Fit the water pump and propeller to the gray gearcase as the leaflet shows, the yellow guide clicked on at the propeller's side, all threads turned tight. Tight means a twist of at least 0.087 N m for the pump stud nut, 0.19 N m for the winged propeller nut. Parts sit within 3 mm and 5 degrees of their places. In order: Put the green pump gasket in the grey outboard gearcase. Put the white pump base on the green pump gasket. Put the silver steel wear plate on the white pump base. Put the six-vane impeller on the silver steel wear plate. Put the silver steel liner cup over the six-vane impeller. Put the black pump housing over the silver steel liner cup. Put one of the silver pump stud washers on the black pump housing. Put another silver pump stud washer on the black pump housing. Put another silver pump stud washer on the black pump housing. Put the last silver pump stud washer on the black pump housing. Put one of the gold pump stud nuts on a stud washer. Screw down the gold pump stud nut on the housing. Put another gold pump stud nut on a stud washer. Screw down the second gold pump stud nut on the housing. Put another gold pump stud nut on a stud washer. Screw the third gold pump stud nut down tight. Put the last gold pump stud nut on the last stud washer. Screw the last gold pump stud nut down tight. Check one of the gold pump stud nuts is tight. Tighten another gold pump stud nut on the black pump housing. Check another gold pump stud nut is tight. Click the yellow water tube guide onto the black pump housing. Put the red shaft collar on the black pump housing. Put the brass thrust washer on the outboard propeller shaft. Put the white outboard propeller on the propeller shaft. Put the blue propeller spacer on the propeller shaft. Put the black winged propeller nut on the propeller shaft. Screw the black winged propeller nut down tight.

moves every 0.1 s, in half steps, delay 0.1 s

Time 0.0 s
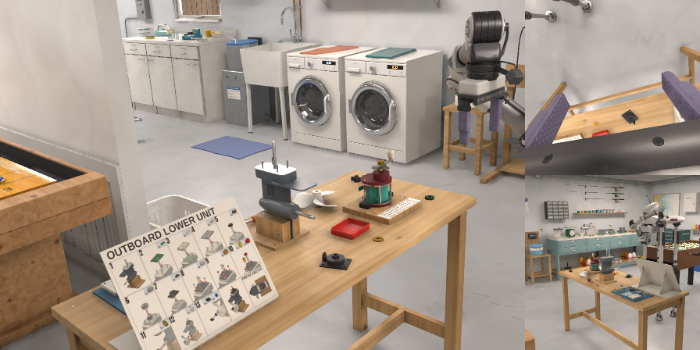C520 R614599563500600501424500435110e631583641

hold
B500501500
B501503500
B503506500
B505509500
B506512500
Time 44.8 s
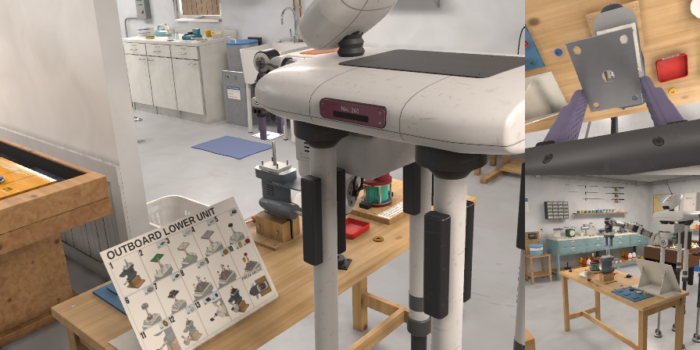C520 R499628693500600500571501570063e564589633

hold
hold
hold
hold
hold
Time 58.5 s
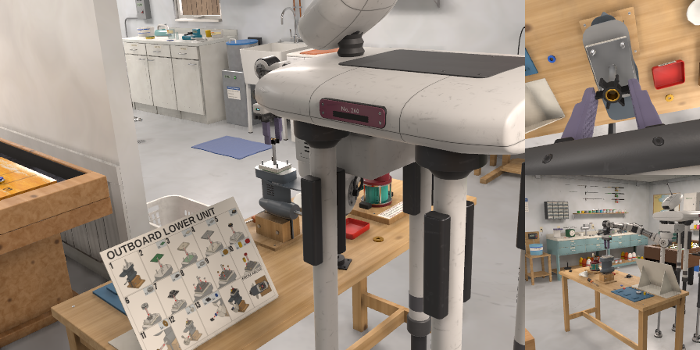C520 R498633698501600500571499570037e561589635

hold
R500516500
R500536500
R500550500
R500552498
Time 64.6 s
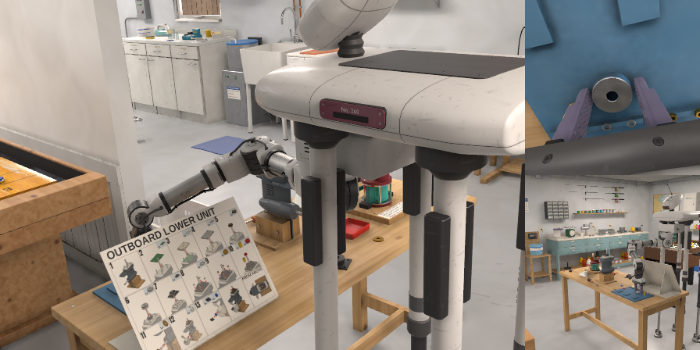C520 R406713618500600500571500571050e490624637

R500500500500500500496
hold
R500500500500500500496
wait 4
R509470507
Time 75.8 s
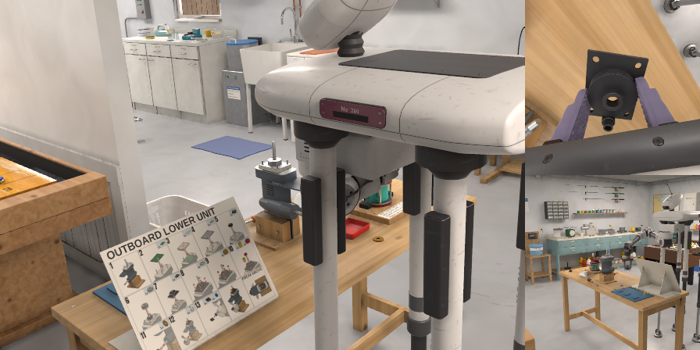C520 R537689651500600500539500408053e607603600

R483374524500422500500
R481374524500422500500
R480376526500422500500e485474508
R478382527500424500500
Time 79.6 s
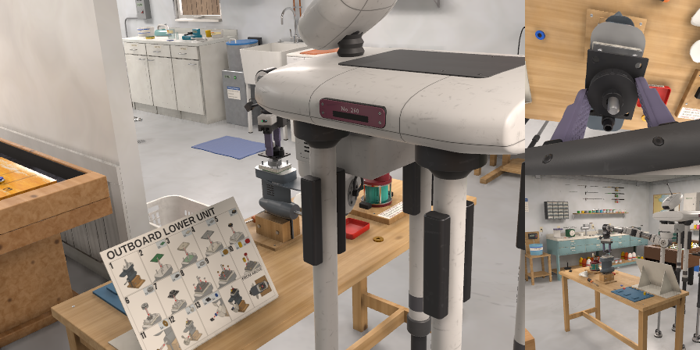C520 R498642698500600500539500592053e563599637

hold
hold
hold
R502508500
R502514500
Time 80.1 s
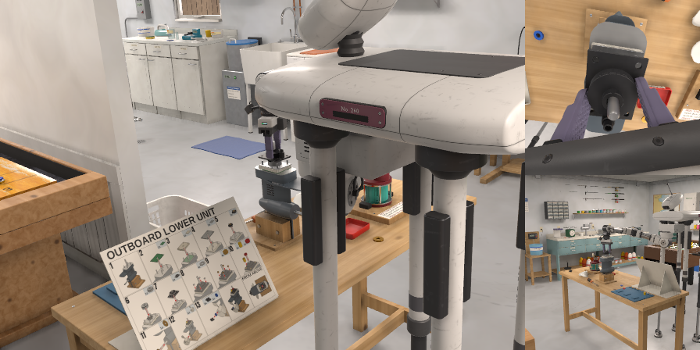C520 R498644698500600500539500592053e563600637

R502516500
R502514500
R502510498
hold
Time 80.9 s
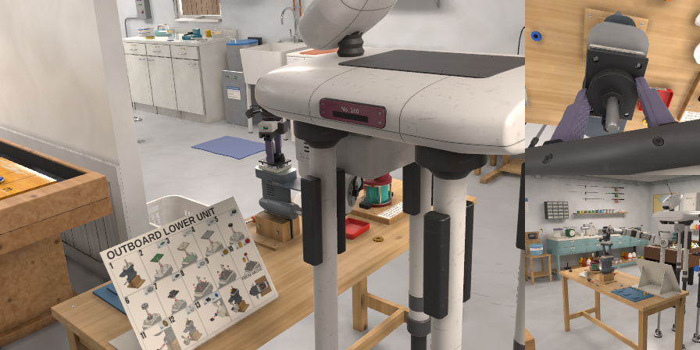C520 R498647699500600500540500592053e564602637

R502516498
R502506500
hold
hold
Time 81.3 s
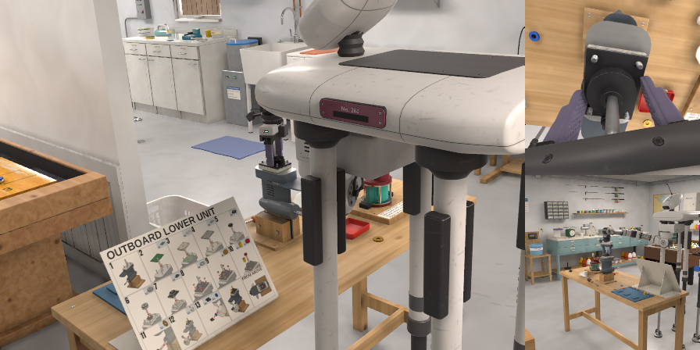C520 R498650698500600500540500592064e565603637

hold
hold
R500488500
R500470500500500500494
R500446500500496500500
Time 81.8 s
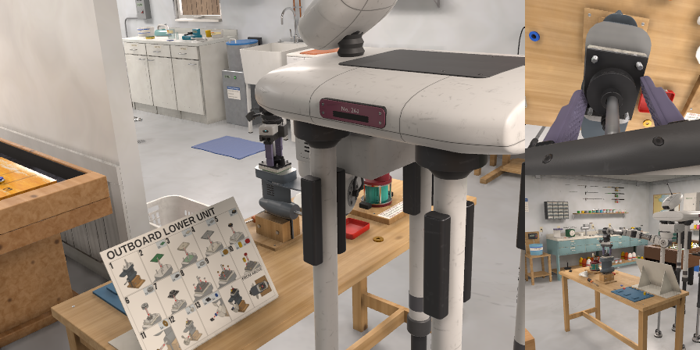C520 R498649699500600500540500592064e565603637

R498424498500492500500
R495398495500482500500
R484390486500474500494
R449430461500466500500
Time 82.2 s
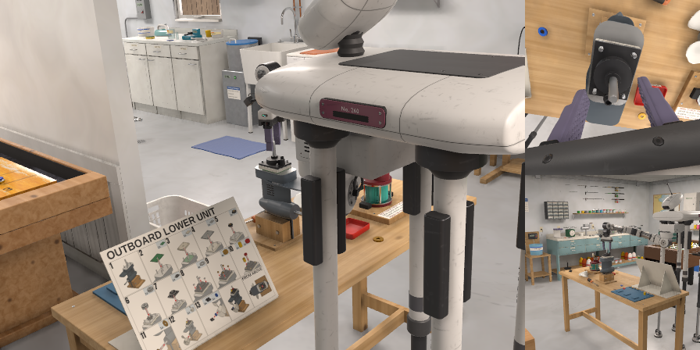C520 R498634698500600500534500594058e562596637

R416488434500460500494
R401538422500460498500
R403560423500464500494
R407572425500470500500
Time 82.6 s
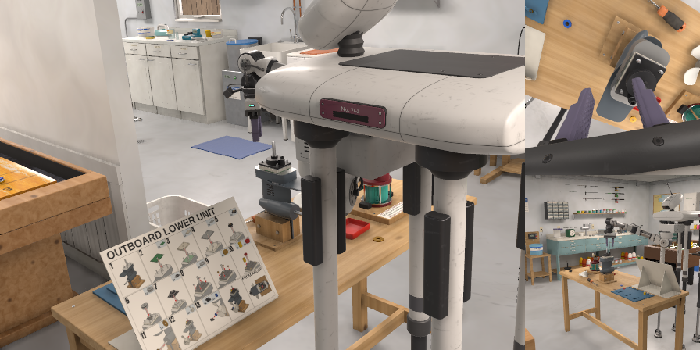C520 R483628687500600500508500600046e557592637

R409574425500472502494
R409576425498474500500
R409576425498474500494
R411578426500474500500e443542521
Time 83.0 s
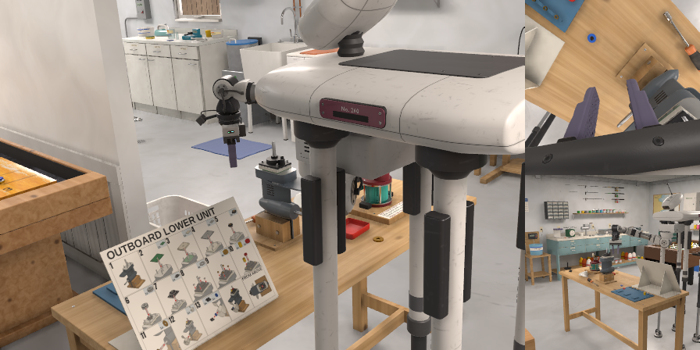C520 R465643671500600500487500599034e550599641

R413578426500472502494
R415578424500472502500
R415576422500472502500
R420578419500472500500
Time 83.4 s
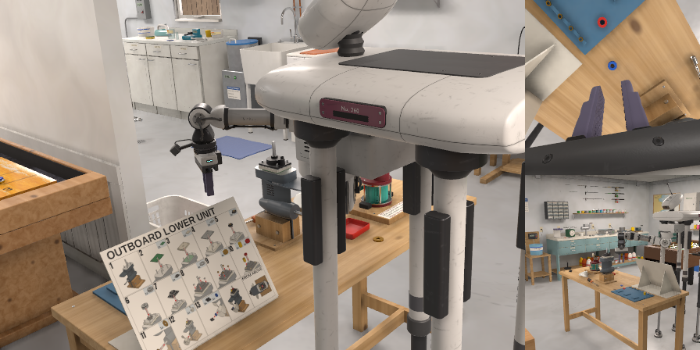C520 R447659656500600500468500595022e537607645

R424580417500472500500
R429582412500474500500
R435582409500474502497
R442582406500474502497
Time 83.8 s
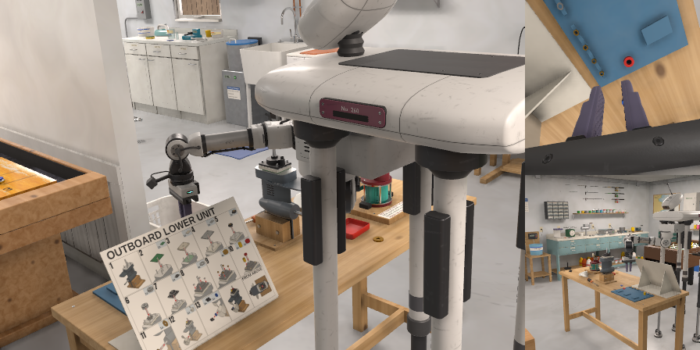C520 R431676638501600500450500587022e522615646

R448582404500474502500
R454582409500474500500
R460578418500476500500
R471566442500484500500
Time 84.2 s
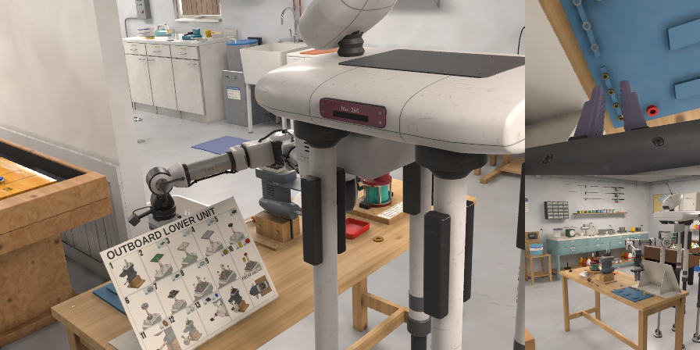C520 R420693619500600500435500576019e507623643

R484550468
R494528487
R499510496
hold
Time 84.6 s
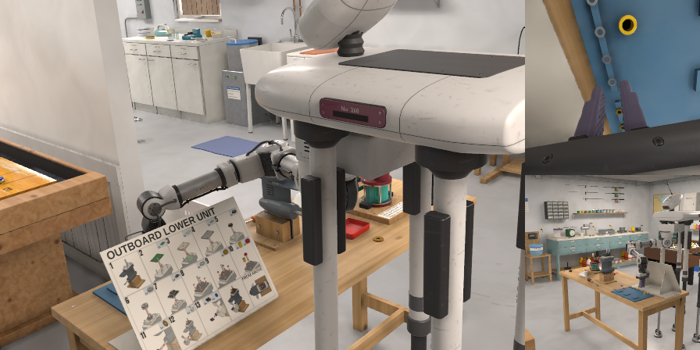C520 R416704610500600501430500571019e500629641

hold
R500500500e498490500
Re488452498
hold
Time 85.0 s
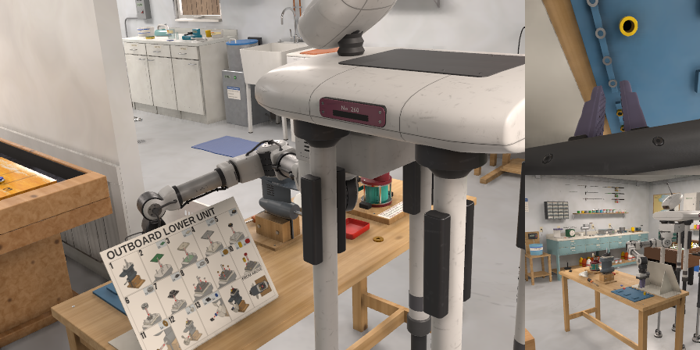C520 R416704610500600500430500571019e500628641

R500500500500498500500e475406489
Re466388479
Re463390471
Re468416470
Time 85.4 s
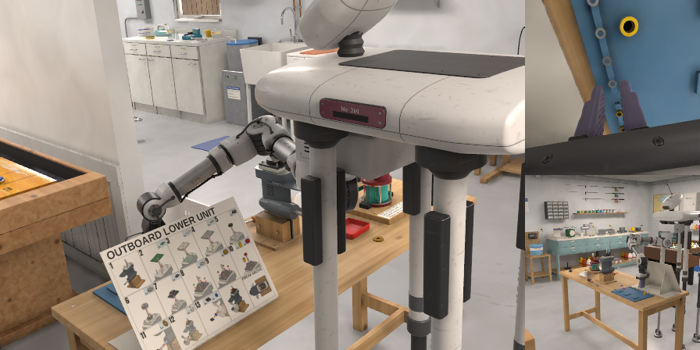C520 R416704610500600501429500570019e495611639

Re465422463
Re465428459
Re467434457
R502500498e466440455
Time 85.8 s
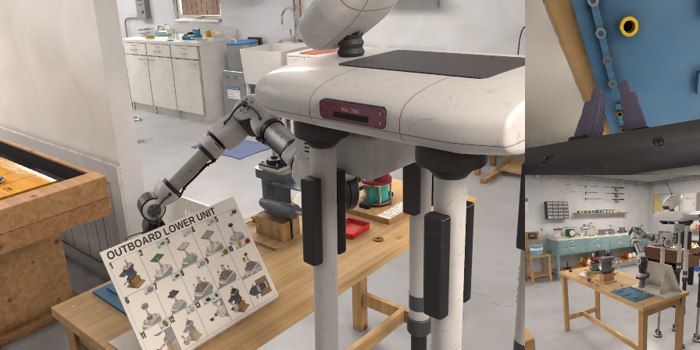C520 R416704610500600501429500571019e488594631

R502500500e471454460
R500500500e485476478
Re497494494
hold
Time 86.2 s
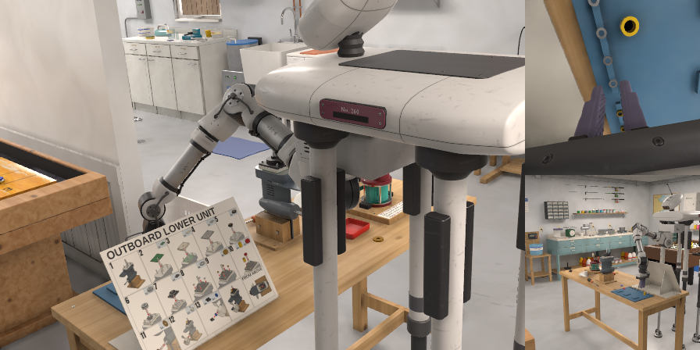C520 R416704610500600500429500571019e483585624

hold
R500502500
R502518500e500520512
R504536503e503540523
R504542503e505548525
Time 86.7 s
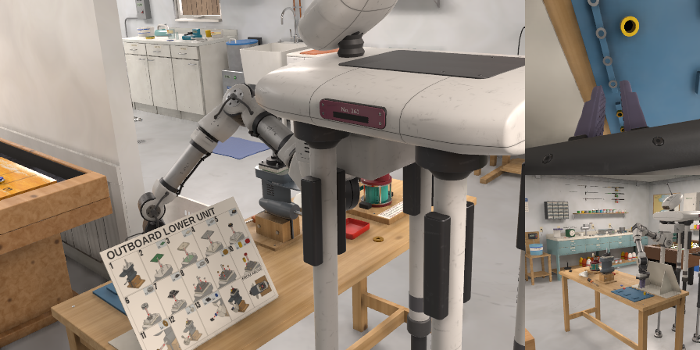C520 R416705610500600501429500570019e482586625

R500536502e505544521
R500520500e504526513
hold
hold
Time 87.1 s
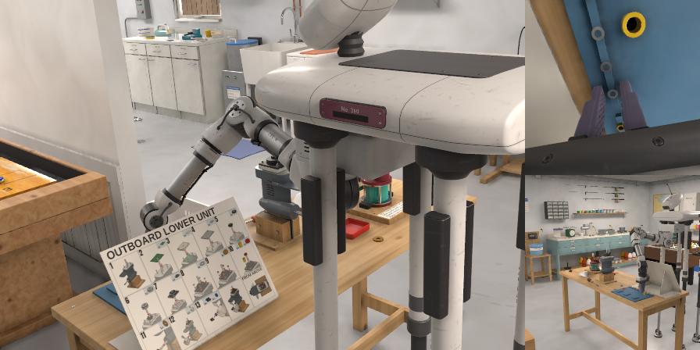C520 R417713611500600500429500571019e483595629

R500500500500500500497
hold
hold
hold
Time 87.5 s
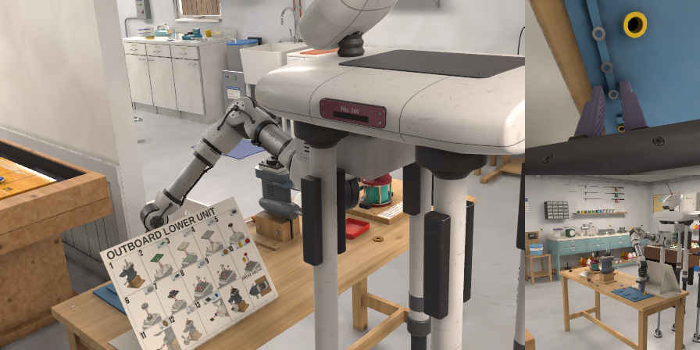C520 R417713611500600500429500571018e483595629

R500500500500500500497
hold
R500500500500500500497
hold
R500500500500500500497
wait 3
R507472507e524496513
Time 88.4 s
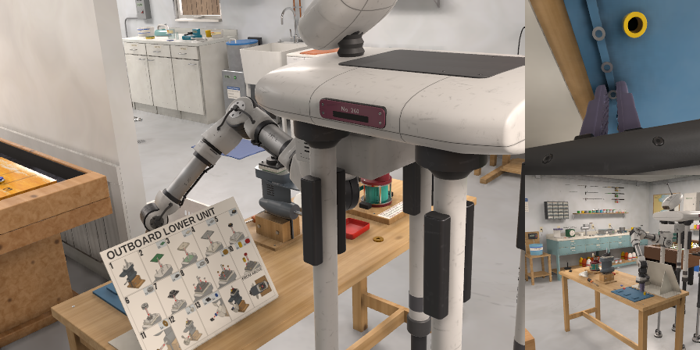C520 R417713611500600500429500571011e483595629

R517444520500498500500e558496532
R540426548500492500500e598506551
R561426571500484500500e624516557
R573428586500482500500e625500543
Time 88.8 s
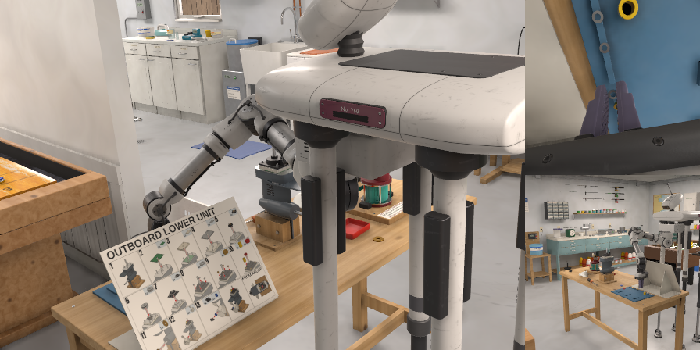C520 R421703615500600500427500569011e494595635

R577432587500482500500e621496530
R580432585500482500500e616494519
R582434585500482500500e610490508
R582434585500482500500e607496502
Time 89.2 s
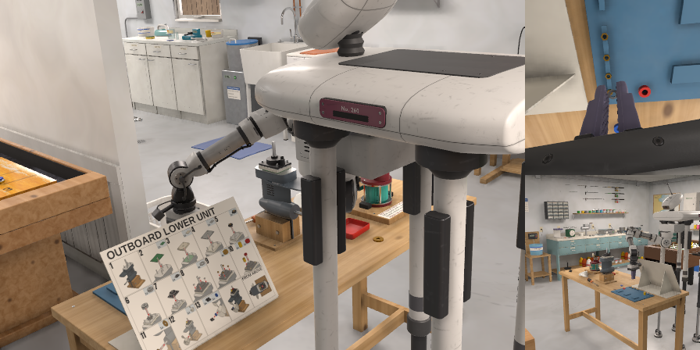C520 R436689632500600501419499559011e520595642

R584434584500484498500e603500498
R586434580498484498500
R587434578500482498500
R587434576500480500500e587508485
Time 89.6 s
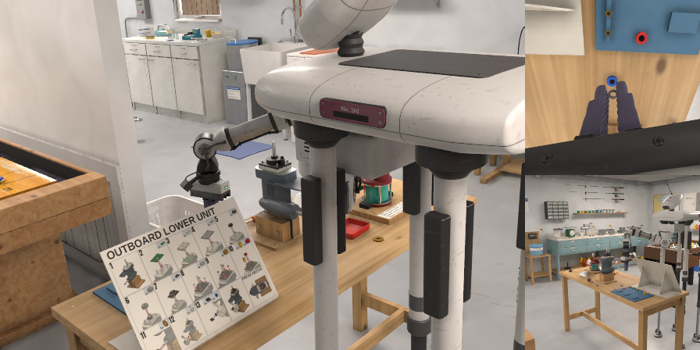C520 R453675650500600500413500549011e541593641

R589434574500480500500e581514484
R591434577500482500500
R591432575500482498500
R591434573500482498500
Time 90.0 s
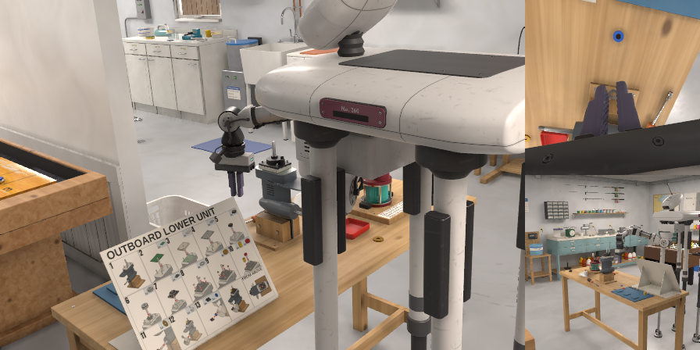C520 R471661665499600500407500536011e558593637

R592436571500482498500
R588440568500484500500
R581448561500484500500
R560472548500488500500
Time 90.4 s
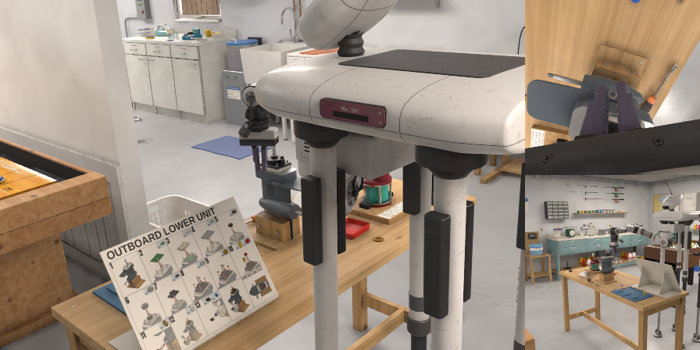C520 R490648680500600500403500524011e567591632

R540496532500492498500
R520506517
hold
hold
